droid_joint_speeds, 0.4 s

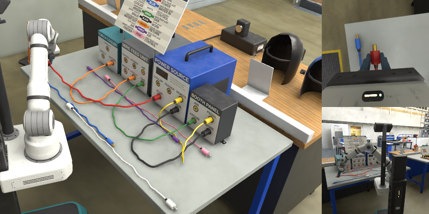R joints -77 41 83 19 36 -44, 169 688 63, -12 38 -92, 95 30 0, 27. Torso joints 459. Base. Camera 35 -1289 1162, 33 74 -59, 93 -36 7

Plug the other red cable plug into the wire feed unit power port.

[0.22, -0.13, 0.06, -0.18, 0.00, 0.43, 1.00, 0.000, 0.000, 0.000, 0.000]
